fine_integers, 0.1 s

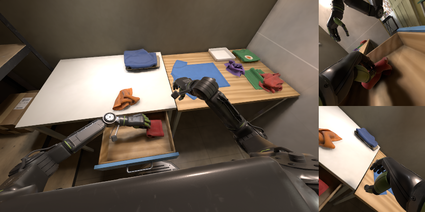R 468 -165 936, 21 4 -98, 96 17 21, 53, tips 15 13 125, 21 81 125, 4 81 125, -12 82 122, -27 84 110. L 377 30 746, 0 -49 -87, 0 87 -49, 2, tips 17 -43 122, 22 -61 126, 4 -59 126, -13 -53 122, -28 -55 109. Base. Head -8 55. Camera 93 -10 1374, 57 -8 -82, -14 -99 0
46753,-16490,93631,19225,22985,2421,5321,1472,1288,12457,2142,8087,12540,392,8131,12528,-1247,8191,12156,-2719,8375,10967,37740,3021,74633,59,-30351,7962,203,1703,-4321,12169,2175,-6105,12626,391,-5943,12569,-1251,-5287,12184,-2773,-5483,10934,0,0,0,-1397,9592

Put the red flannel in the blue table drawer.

46740,-16475,93596,19225,22984,2423,5353,1485,1265,12457,2139,8105,12541,395,8143,12529,-1244,8209,12158,-2720,8370,10969,37682,4322,73588,71,-30299,8048,0,1881,-6469,11113,2017,-4209,11868,444,-5029,12139,-1251,-5319,12182,-2766,-5525,10936,-4,0,-1,-1394,9592
